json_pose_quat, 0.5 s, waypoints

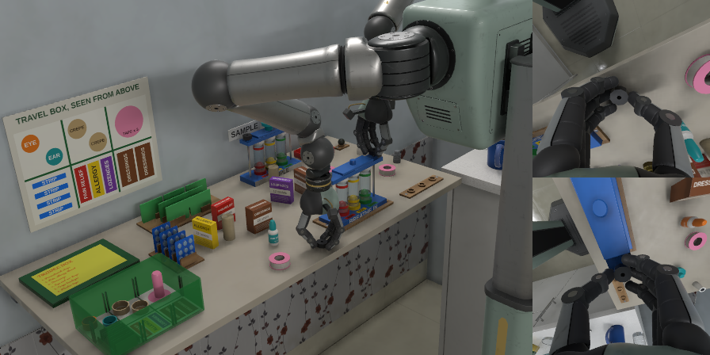R 385 -86 1065, 5 -1 -100, 98 -21 5, 21, tips 0 -18 145, 23 10 145, 0 21 147, -23 12 145. L 334 183 924, 0 0 -100, 50 86 0, 21, tips 0 18 144, 23 -13 145, 0 -22 147, -23 -13 145. Base. Camera -643 1193 1759, 68 -59 -42, -68 -73 -6
{"right": {"position": [0.385, -0.086, 1.065], "rotation": [0.018, 0.777, 0.629, 0.017], "gripper": 0.021, "thumb": [0.000, -0.018, 0.145], "index": [0.023, 0.010, 0.145], "middle": [0.000, 0.021, 0.147], "ring": [-0.023, 0.012, 0.145]}, "left": {"position": [0.334, 0.183, 0.924], "rotation": [0.001, -0.260, -0.966, 0.001], "gripper": 0.021, "thumb": [0.000, 0.018, 0.144], "index": [0.023, -0.013, 0.145], "middle": [0.000, -0.022, 0.147], "ring": [-0.023, -0.013, 0.145]}, "base": [0.000, 0.000, 0.000]}

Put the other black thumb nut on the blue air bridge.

{"right": {"rotation": [0.017, 0.778, 0.628, 0.017], "gripper": 0.006, "thumb": [0.000, -0.011, 0.142], "index": [0.023, 0.010, 0.144], "middle": [0.000, 0.008, 0.143], "ring": [-0.023, 0.013, 0.145]}, "left": {"position": [0.342, 0.168, 1.006], "gripper": 0.006, "thumb": [0.000, 0.010, 0.142], "index": [0.023, -0.012, 0.145], "middle": [0.000, -0.009, 0.144], "ring": [-0.023, -0.012, 0.145]}, "base": [0.000, 0.001, 0.000]}
